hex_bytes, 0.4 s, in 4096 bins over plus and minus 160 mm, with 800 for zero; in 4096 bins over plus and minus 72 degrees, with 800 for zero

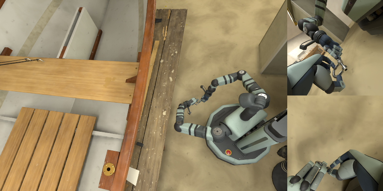R 223 1786 666, -75 43 -50, 39 90 20, 0, tips 12 30 104, 14 46 105, 6 38 53, -8 35 47. L 183 1804 673, 34 91 24, -75 42 -51, 14, tips 14 -20 91, 15 -56 92, 6 -37 53, -9 -36 47. Camera 1917, -18 90 40, 98 19 0

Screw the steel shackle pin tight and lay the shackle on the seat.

80D7FF79E7FF7F63ECEA080A7C08017F48498008007EC83D8007F1837800800800800800800FFF800800800800800800800800800800800800
